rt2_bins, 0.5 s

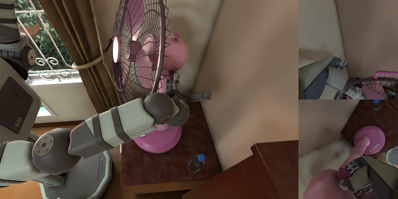R 661 68 1106, 14 98 12, 4 12 -99, 32, tips 14 18 104, 17 65 106, 3 60 105, -11 57 103. L 542 249 1416, 39 -52 -76, -72 -69 9, 81, tips 13 10 103, 18 -89 104, 3 -89 105, -11 -90 102. Camera 544 -311 1514, 4 59 -81, 100 -8 -1

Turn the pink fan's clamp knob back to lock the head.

0 129 79 131 128 128 128 59 126 114 128 129 140 128 128 144 128 128 143 128 128 127 128 128 128 128 0 128 128 128 128 128 128 128 128 128 128 128 128
